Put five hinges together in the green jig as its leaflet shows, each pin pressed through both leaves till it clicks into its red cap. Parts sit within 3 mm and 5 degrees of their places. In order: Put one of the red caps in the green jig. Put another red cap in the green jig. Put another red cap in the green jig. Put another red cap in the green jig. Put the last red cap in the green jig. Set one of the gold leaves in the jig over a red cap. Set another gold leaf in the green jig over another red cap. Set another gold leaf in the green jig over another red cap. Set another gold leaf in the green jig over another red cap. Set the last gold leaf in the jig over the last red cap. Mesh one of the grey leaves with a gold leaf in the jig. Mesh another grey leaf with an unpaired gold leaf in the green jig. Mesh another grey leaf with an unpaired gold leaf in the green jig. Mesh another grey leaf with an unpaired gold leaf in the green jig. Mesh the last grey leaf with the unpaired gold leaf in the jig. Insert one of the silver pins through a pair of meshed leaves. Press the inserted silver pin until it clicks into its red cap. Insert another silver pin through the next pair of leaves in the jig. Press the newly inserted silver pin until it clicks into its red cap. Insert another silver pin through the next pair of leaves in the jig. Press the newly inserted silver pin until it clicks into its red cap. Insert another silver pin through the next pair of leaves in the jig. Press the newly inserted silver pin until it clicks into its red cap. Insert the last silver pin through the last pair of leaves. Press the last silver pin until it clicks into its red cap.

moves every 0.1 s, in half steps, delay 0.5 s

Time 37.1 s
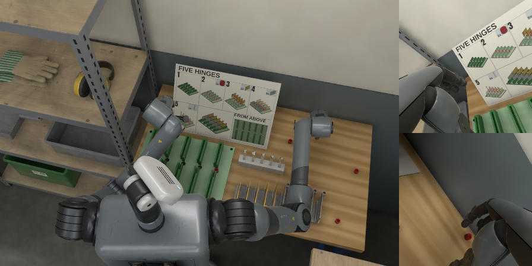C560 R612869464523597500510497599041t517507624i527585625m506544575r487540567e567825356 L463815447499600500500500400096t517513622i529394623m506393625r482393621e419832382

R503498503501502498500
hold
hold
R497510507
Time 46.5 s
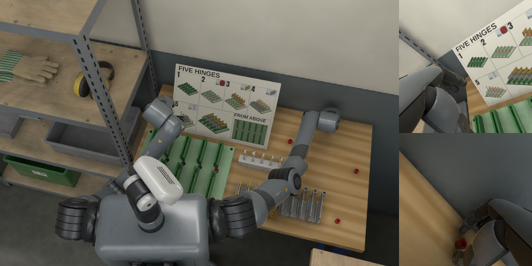C560 R627882475524597497526496596017t517523624i526570625m506544574r487540566e561815382 L463815447499600500500500400096t517513622i529394623m506393625r482393621e419832382

hold
R503502499
R503498499t500503500i500496500
R503496499t500505500i500494500
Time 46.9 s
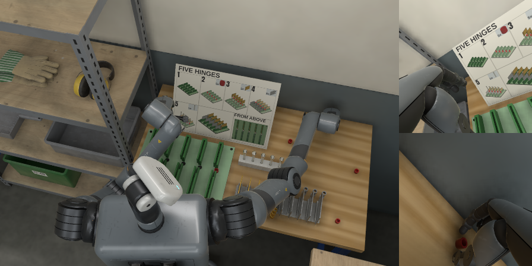C560 R627883475524597498526495596017t517523624i526570625m506544574r487540566e561814383 L463815447499600500500500400096t517513622i529394623m506393625r482393621e419832382

Rt500505500i500494500
Rt500505500i500493500
Rt500504500i500494500
Rt500504500i500493500
Rt500504500i500493500
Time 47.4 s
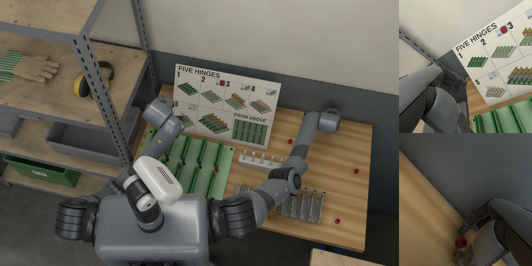C560 R627883475523597498526496596016t517524624i526569625m506544574r487540566e561814383 L463815447499600500500500400096t517513622i529394623m506393625r482393621e419833382

Rt500501500i500497499
Rt501505498i500494497m500500499r500500499
Rt501506498m500500497r500500497
Rt501509498i499493498
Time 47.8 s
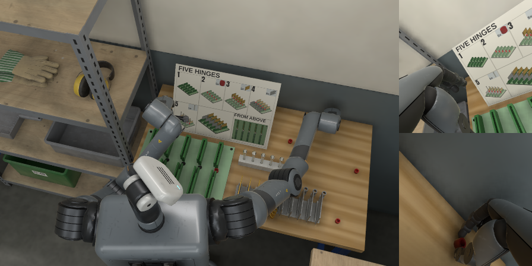C560 R627882475524597498526495596006t517530624i525561625m506544574r487540566e561815382 L463815447499600500500500400096t517513622i529394623m506393625r482393621e419832382

Rt500505499i500495499m500500497r500500497
Rm500500497r500500497
Rt499499502i500501502m500500503r500500503
Rt500500502i500500502
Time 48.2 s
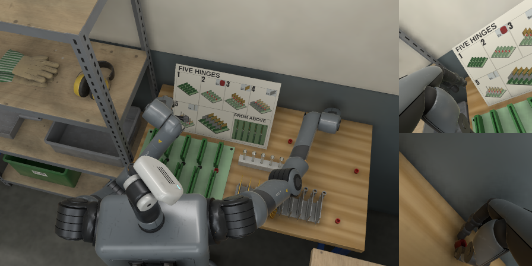C560 R627882475524597498526495596004t517530624i524558625m506544574r487540566e561815382 L463815447499600500500500400096t517513622i529394623m506393625r482393621e419832382

Rt500501501i500499501
R500498500t500498500i500504500
R500490500t500492500i501513500m500500501
R501482498t500487500i502518500
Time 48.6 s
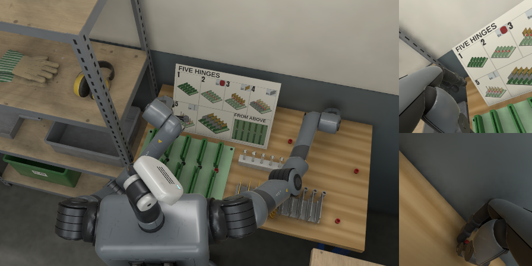C560 R627882475524597498526495596000t517538622i524551623m506544571r487540563e561815382 L463815447499600500500500400096t517513622i529394623m506393625r482393621e419832382

R505478493t500488500
R511476489
R513480488
R512484490i500501500
